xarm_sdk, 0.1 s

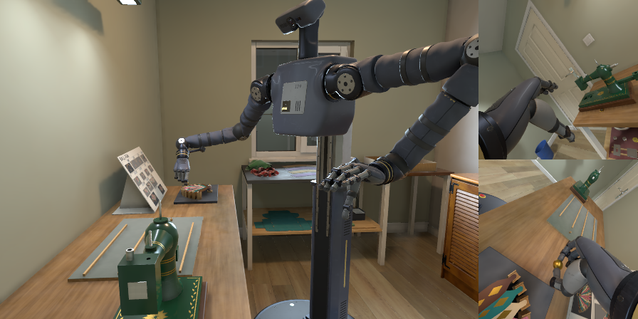R 314 -542 101, 1 0 -100, 44 90 0, 8, tips 18 31 107, 18 62 108, 7 44 64, -10 42 58, -22 41 52. L 337 379 252, 72 0 -70, -70 0 -72, 96, tips 15 12 123, 21 -106 124, 4 -106 125, -13 -107 122, -28 -104 102. Base. Camera 900 829 459, -54 -83 -16, -83 55 -1
right.set_servo_cartesian([314.4, -541.7, 101.4, 180.0, 0.4, 154.2])
right.set_gripper_position(66)
right.move_thumb(17.8, 30.6, 106.6)
right.move_index(17.8, 61.7, 108.1)
right.move_middle(6.6, 44.5, 64.2)
right.move_ring(-10.3, 41.5, 57.6)
right.move_little(-21.6, 41.1, 52.1)
left.set_servo_cartesian([337.3, 379.2, 252.3, -134.1, -0.3, -89.9])
left.set_gripper_position(850)
left.move_thumb(15.1, 12.0, 123.1)
left.move_index(21.1, -105.7, 124.2)
left.move_middle(4.0, -106.2, 125.3)
left.move_ring(-12.5, -106.9, 121.6)
left.move_little(-28.1, -104.4, 102.2)
base.move(0.0, 0.0, 0.0)

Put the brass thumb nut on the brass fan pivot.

right.set_servo_cartesian([279.9, -559.3, 100.3, 180.3, 0.0, 163.2])
right.set_gripper_position(0)
right.move_thumb(18.0, 32.8, 105.2)
right.move_index(18.4, 56.9, 106.2)
right.move_ring(-10.0, 41.3, 57.8)
right.move_little(-21.1, 40.7, 52.5)
left.set_servo_cartesian([337.3, 379.3, 252.4, -134.1, -0.3, -89.9])
base.move(0.1, -0.2, 0.0)
